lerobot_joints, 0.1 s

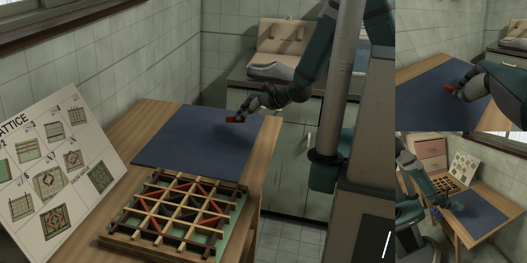R joints -69 20 141 -38 58, 200 473 88, -31 63 -71, 89 45 1, 0, tips 16 36 124, 17 54 126, 6 42 62. Torso joints 545. Base. Camera -1014 160 662, 83 32 -45, 36 -93 1
{"j1.pos": -69.3, "j2.pos": 20.4, "j3.pos": 141.2, "j4.pos": -37.6, "j5.pos": 58.2, "grip.pos": 0, "thumb_x.pos": 16.2, "thumb_y.pos": 35.6, "thumb_z.pos": 124.3, "index_x.pos": 16.8, "index_y.pos": 53.7, "index_z.pos": 125.9, "middle_x.pos": 5.6, "middle_y.pos": 42.1, "middle_z.pos": 62.3, "t1.pos": 545.4, "forward.pos": 0.0, "left.pos": 0.0, "turn_left.pos": 0.0}

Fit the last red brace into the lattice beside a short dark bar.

{"j1.pos": -69.5, "j2.pos": 20.2, "j3.pos": 141.3, "j4.pos": -37.6, "j5.pos": 58.2, "grip.pos": 0, "thumb_x.pos": 18.3, "thumb_y.pos": 45.4, "thumb_z.pos": 121.3, "index_x.pos": 18.1, "index_y.pos": 44.2, "index_z.pos": 122.5, "middle_x.pos": 5.6, "middle_y.pos": 42.0, "middle_z.pos": 62.2, "t1.pos": 545.4, "forward.pos": -10.1, "left.pos": 0.0, "turn_left.pos": 0.4}
